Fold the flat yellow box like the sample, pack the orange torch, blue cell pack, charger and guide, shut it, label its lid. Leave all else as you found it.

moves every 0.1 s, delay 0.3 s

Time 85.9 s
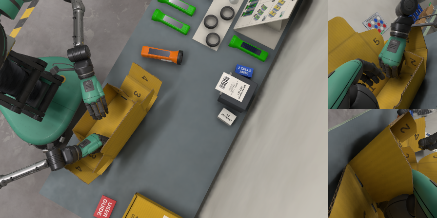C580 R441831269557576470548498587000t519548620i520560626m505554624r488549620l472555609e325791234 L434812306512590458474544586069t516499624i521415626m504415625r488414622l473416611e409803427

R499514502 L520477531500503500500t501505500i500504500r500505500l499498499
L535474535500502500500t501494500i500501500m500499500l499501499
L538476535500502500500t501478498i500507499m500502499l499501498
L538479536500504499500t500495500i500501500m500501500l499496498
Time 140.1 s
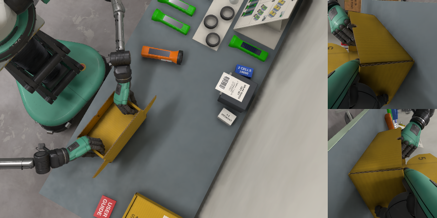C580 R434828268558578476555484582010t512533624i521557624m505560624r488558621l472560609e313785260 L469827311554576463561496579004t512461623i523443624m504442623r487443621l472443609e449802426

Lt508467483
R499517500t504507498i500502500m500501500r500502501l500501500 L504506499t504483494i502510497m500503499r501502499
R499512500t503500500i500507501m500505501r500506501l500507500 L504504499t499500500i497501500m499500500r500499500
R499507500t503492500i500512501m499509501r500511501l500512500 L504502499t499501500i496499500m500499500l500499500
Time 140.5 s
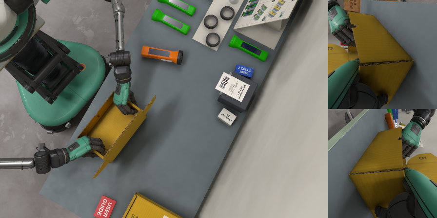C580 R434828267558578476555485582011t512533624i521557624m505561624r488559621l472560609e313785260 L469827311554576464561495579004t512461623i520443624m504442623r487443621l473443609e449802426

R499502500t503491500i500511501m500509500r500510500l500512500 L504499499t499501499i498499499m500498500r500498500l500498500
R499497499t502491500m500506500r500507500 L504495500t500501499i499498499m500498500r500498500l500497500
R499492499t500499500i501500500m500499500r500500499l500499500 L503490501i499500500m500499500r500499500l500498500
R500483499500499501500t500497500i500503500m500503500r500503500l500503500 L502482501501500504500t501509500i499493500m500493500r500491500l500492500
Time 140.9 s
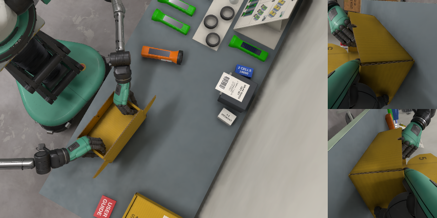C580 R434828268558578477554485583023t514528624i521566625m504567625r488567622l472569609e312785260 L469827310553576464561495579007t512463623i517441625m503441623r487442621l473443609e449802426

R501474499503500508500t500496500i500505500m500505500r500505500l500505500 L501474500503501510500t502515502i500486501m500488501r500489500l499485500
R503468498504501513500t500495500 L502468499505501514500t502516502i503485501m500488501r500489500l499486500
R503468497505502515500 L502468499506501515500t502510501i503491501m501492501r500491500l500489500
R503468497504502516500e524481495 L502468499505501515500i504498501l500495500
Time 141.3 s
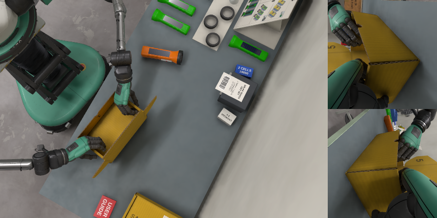C580 R434822267557579478553485584035t515522624i521572625m504572625r488573621l472575609e313782260 L469820310549580465561497579022t513471623i516433624m503433624r487433621l473433609e451800424

R503468497504502516500e526480496 L501468499505502516500t501502500i503500500
R502475499503502512500 L500475500504501512500
R501488500502501506500 L500488500
hold
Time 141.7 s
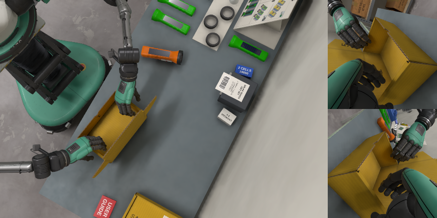C580 R435811266540590481557491582041t515519624i521575625m504575625r488575622l472578609e322775257 L470809310533589470562503578040t514480624i520425626m504426625r487425621l473423609e455794416

hold
hold
hold
hold
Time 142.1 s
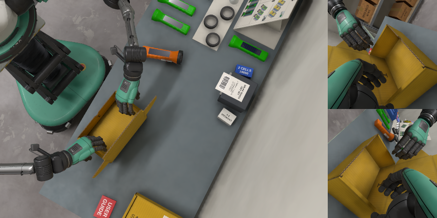C580 R435806266533593483559494581041t515519624i521575625m504575625r488576622l472578609e325773257 L469804310526593473562505578041t515482624i521425625m504425625r487424621l473423609e456793414

R499500501 L500502501
hold
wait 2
Lt500501501i500498501m500499501
Lt500507502i501491502m500494502r500506498l500501500
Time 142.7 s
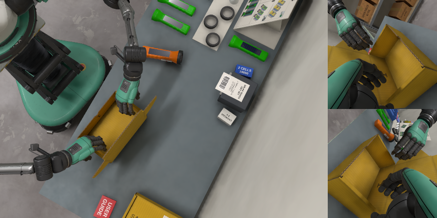C580 R435806266533593483558494581041t515519624i521575625m504575625r488576622l472578609e325773257 L469805311526593473562505578042t515482624i521425625m504425625r487424621l473423609e456793415

R499500500 Lt500518502i501482502m501485502r501522487l502515497
Lt500525499i502475499m501476501r502533467l506533482
Lt501523497m502475499r503528454l506536461
Li501488497r501512461l503522458
Lm501492498r501502478
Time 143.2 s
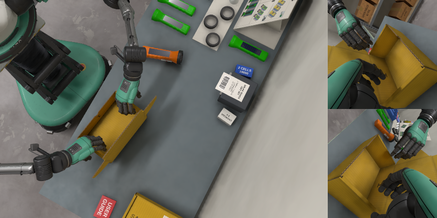C580 R435806266533593483558494581041t515519624i521575625m504575625r488576622l472578609e325773257 L469805311526593473562505578084t515503626i523402627m505406627r489454598l477449599e456793415

Ll500499488
R500500500 Ll501500497
Rt500499500i500502500 Lr500500499l501500498
Rt500492501i501509502m500505501r500494498l501499500 Ll501500498
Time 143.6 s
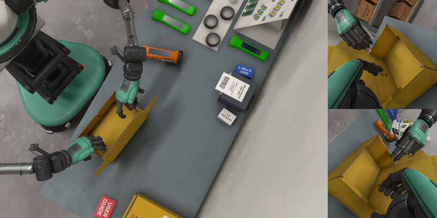C580 R435806266533593483559494581041t515519624i521575625m504575625r488576622l472578609e325773257 L469805311526593473562505578096t515512623i523394624m506394625r490460567l478462562e456793415

Rt500482502i501517502m501515502r501478487l503484497
Rt500474499i502525499m501525500r502467467l506465481 Ll500499499
Rt500477497i502522497m502525499r502472453l506465463
Rr502488461l505479458
Rr501498478l502495473
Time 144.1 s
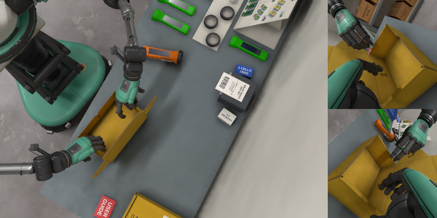C580 R435806266533593483559494581066t515506626i522588627m505585627r488560613l474567608e325773257 L469805311526593473562505578096t516512623i523394624m506394625r490460566l479462560e456793415

Rl500500489
Rl500500497
Rl500500498 L504500508499499501500t499490501i500506501m500506500
Rl500500498 L512501523498496502500t499484501i500511501m500511500
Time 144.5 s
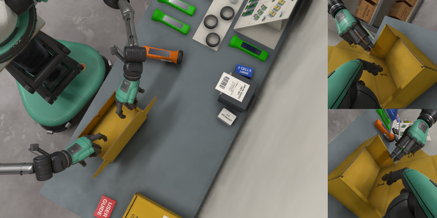C580 R435806266533593483558494581096t515488623i524606624m506606626r490540568l479538564e325773257 L469805311526593473562505578096t516512623i523394624m506394625r490460566l479461560e456793415

L519502535497493502500t500485501i500512501m500512500
Rl500500499 L521503540497492502500t500493500i500512500m500512500
Rl500500499 L520503540497493502500t500495500i500504500m500505500
L520503540497493502500i500504500m500505500
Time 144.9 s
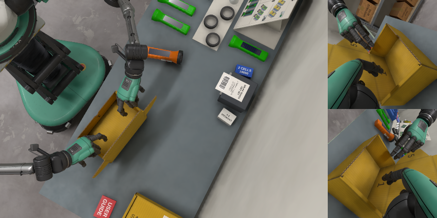C580 R435806266533593483558494581096t515488623i524606624m506606625r490540567l479538561e325773257 L472805316526593472560508580083t515500624i523403626m506402625r490460566l479461560e455793422

Rl500501499 L521503539497493503500t500494500i501500500m500501500
L521503539497492503500t501489500i500504500m500505500r500499498l500500498
L521503539497492502500t500499500i500499500m500501500r500499500l500500499
L521503540497492502500t500503500i500502500m500502500l500500501
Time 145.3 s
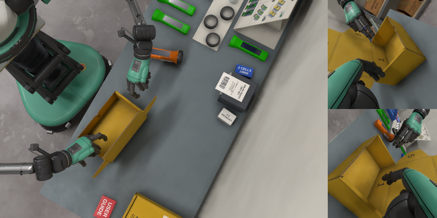C580 R435806266533593483558494581096t515488623i524606624m506606625r490540567l479538560e325774257 L482807333526592470550514586067t515493624i523411626m506411625r490460566l479461560e452792438

L521503540497493502500r500500501l500500501e488483533
L521503539497493502500t500503500e488481530
L520503539498493502500
L520503539497492503500
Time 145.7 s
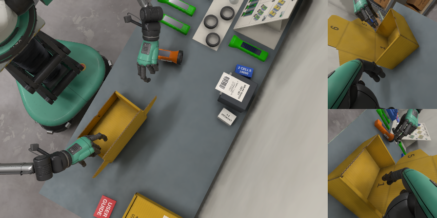C580 R435806266533593483558494581096t515488623i524606624m506606625r490540567l479539560e325774257 L489808347526591469541519589064t515491624i524412626m506413625r490459566l479461560e447787453

L516502531498494502500
L509501517
hold
hold
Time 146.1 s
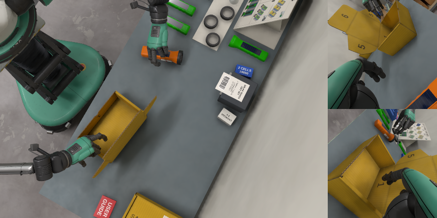C580 R435806266533593483558494581096t515488623i524606624m506606625r490540567l479539560e325774257 L498809362526591467531524592065t515493624i524413626m506413625r490459566l478461560e442781462

hold
hold
hold
hold
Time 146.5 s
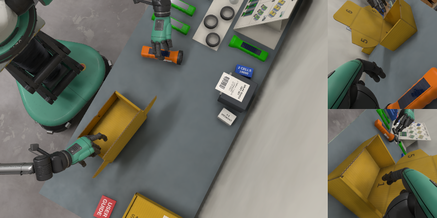C580 R435806266533593483558494581096t515488623i524606624m506606625r490540567l479539560e325774257 L499809364526591468530524592065t515493624i524413626m506413625r490459566l478461560e441781463

L499499500
hold
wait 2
L500509500
L500517500
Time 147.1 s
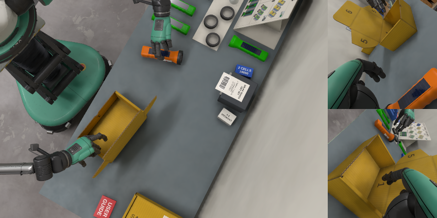C580 R435806266533593483558494581096t515488623i524606624m506606625r490540567l479539560e325774257 L499809364526591468530524592065t515493624i524413626m506413625r490459566l478461560e441781463

L500523501
L500524501
L500531501e496511498
L500535500t500497500i500502500m500503500e496513497
L500527500t500492500i500508500m500508500e497511497
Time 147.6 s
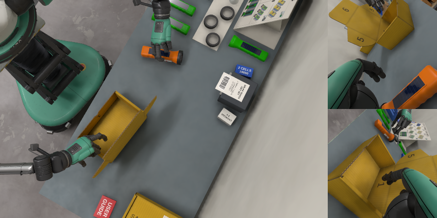C580 R435806266533593483558494581096t515488623i524606624m506606625r490540567l479539560e325774257 L499815364526591468530524592065t515493624i524413626m506413625r490459566l478461560e440784462

L499515500t500488500i500511500m500512500e498507498
L500504500t500489500i500511500m500512500e499502500
Lt500490500i500512500m500512500
Lt500504500i500512500m500512500
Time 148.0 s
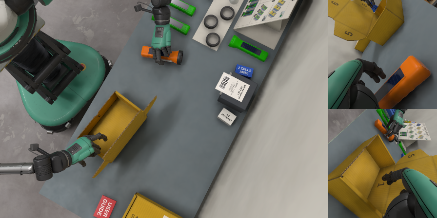C580 R435806266533593483558494581096t515488623i524606624m506606625r490540567l479539560e325774257 L499827364526591467530524592051t515486624i524420626m506420625r490459566l478461560e439788461

Lt501497499i500501499m500501499r500500499l500500499
Lt501487498i499501499m500501498r500500497l501500497
Lt502478496i499501499m500501498
Lt501483497i499505499m500504498r500500497l501499497
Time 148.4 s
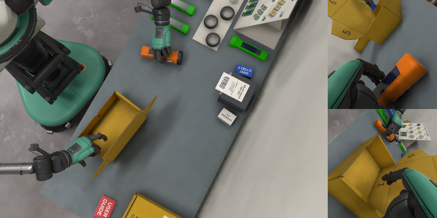C580 R435806266533593483558494581096t515488623i524606624m506606625r490540567l479539560e325774257 L499827364526591467530524592040t515485625i524430626m506430626r490459566l478461560e439789461

Lt501483497i499511498m500510498r500500497l501500497
Lt500484497m500511497l500500498
Lr500500497l500500498
Li499509498m499509498r500500497l500500498
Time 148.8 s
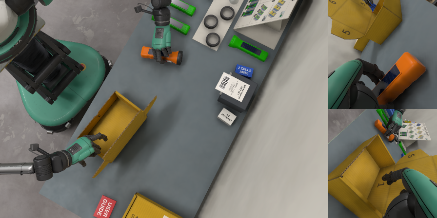C580 R435806266533593483558494581096t515488623i524606624m506606625r490540567l479539560e325774257 L499827364526591468530524592038t516479624i524426626m506427625r490459563l479460556e439789461

L500498500
L499491500t501482496r500499497l500499498
L499480500
L500464500
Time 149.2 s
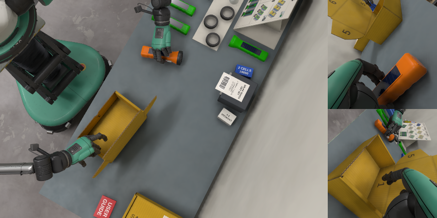C580 R435806266533593483558494581096t515488623i524606624m506606625r490540567l479539560e325774257 L499827364526591468530524592037t515481624i523428625m506429625r490460559l479461553e439789461

L500455501
L499466501m500508497r499499499l500499499
L500485500
hold
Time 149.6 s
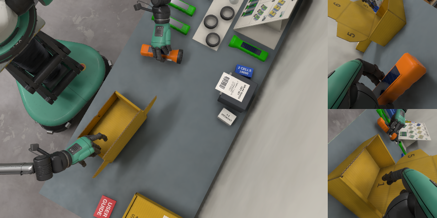C580 R435806266533593483558494581096t515488623i524606624m506606625r490540567l479539560e325774257 L499818364526591468530524592037t515481624i523428625m506429625r490459557l479459552e440784462

hold
hold
R500499501 L499499502e499497502 B500500499
R501500503500499500500 L498499506e497495505 B502501497
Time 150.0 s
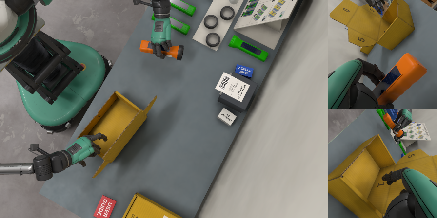C580 R435806266533593483559494581096t515488623i524606624m506606625r490540567l479539560e325774257 L499812364526591468530524592037t515481624i523428625m506429625r490458556l478458551e441782463

R502500506 L496499510500499500500 B504501493
R503500509500498500500 L495500514500498500500 B506502489
R504500512500497500500 L494501518500497500500 B507503486
R504500514500496500500 L492500522500496500500 B508504483
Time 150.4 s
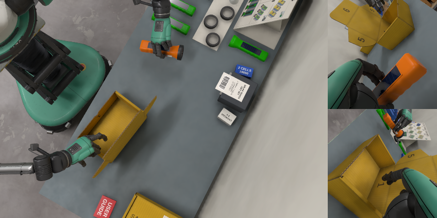C580 R435806266533593483558494581096t515488623i524606624m506606625r490540567l479539560e325774257 L499812365526591467530524592037t515481624i523428625m506429625r490458556l478458551e441781463

R505500517500496500500 L491500526500495501500 B510504480
R506499519500496500500 L490499528500495501500 B511504478
R506500519500495500500 L489499529501495500500 B512504477
R507500519500495500500 L489500529501495500500 B512504476
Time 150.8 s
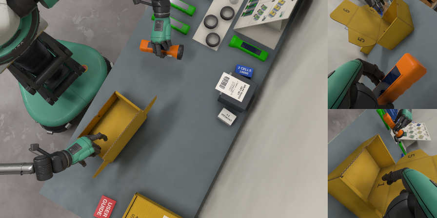C580 R435806266533593483558494581096t515488623i524606624m506606625r490540567l479539560e325774257 L499812365526591467530525592037t515481624i523428625m506429625r490458556l478458551e440786463

R506499519500495500500 L489500530500495500500 B512504476
R506499519500495500500 L489500529500496500500 B512505477
R505500517500496500500 L490499527501496500500 B511504479
R505500516500496500500e506498500 L491499524501496501500 B510504480
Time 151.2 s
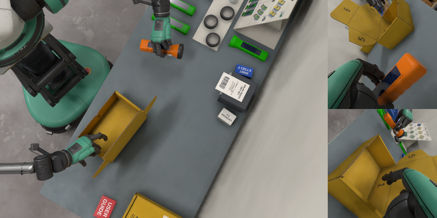C580 R435806266533593483558494581096t515488623i524606624m506606625r490540567l479539560e325775257 L499812365526591467530525592037t515481624i523429625m506429625r490458556l478458551e438795459

R504500514500497500500 L492499521500497501500 B508503483
R503498511500497500500 L493499517500498500500 B507503485
R502499509 L495500514500498500500t500482496r500499500 B505502489
R501499506 L497500509 B504502493
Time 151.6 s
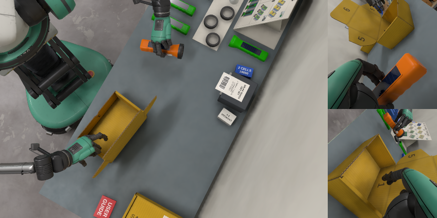C580 R435806266533593483558494581096t515488623i524606624m506606625r490540567l479539560e325775257 L499812365526591468530525592037t515481624i523429625m506429625r490458556l478458551e437799455

R501500503500499500500 L498499504 B502501497
hold
R500500500
hold
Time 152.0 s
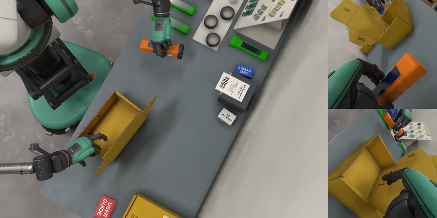C580 R435806266533593483559494581096t515488623i524606624m506606625r490540567l479539560e325775257 L499812365526591467530525592037t514481624i523429625m506429625r490457556l478458551e437800453

hold
hold
R500499500 L500499500
R500498500 L500498500
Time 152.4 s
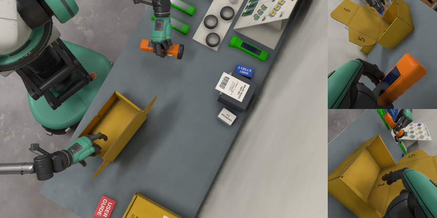C580 R435806266533593483558494581096t515488623i524606624m506606625r490540567l479539560e325775257 L499812365526591467530525592037t514481624i523429625m506429625r490457556l478458551e437800453

Re501505497 Le502506499
Re502510495 L500498500e504511498
Re502514493 Le505516497
R500497500e503513493 Le506516497
R499499501e503514493 Le506516497
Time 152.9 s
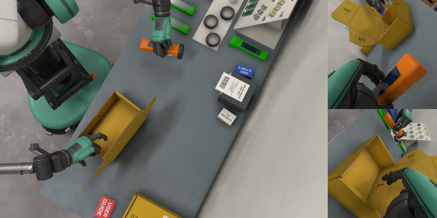C580 R435806267533593483558494581096t515488623i524606624m506606625r490540567l479539560e326777256 L499812365525591467530525592037t514481624i523429625m506429625r490457556l478458551e437802453

R499499501e503513493 L499499501e506514498
R500500500e503509495 L499500501e504510498
Re502505498 L500500500
R500498500
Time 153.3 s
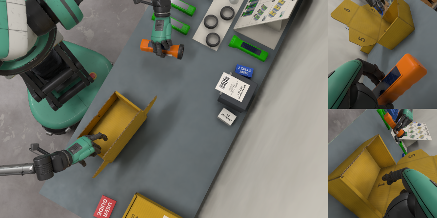C580 R435806267533593483558494581096t515488623i524606624m506606625r490540567l479539560e327782253 L499812365526591467530525592037t514481624i523429625m506429625r490457556l478458551e440808451

hold
hold
hold
hold
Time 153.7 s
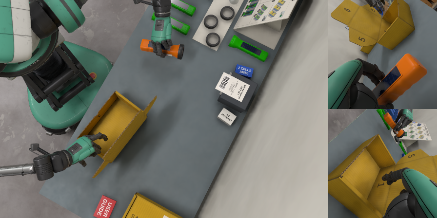C580 R435806266533593483558494581096t515488623i524606624m506606625r490540567l479539560e327783253 L499811365526591467530525592037t514481624i523429625m506429625r490457556l478458551e441810451

L494485483502493502500
L488469466504487504500
L483460455505484504500
L483462455505483504500
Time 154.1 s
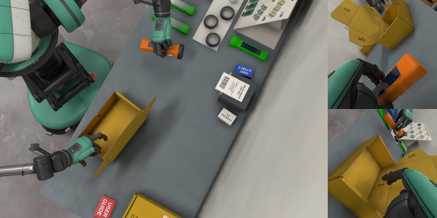C580 R435806267533593483558494581096t515488623i524606624m506606625r490540567l479539560e327784253 L498808361526592470525524594037t514481624i523429625m506429625r490457556l478458551e442809451

L481465455504484504500
L478468455503484504500
L474473456503485503500
L472478459502487502500
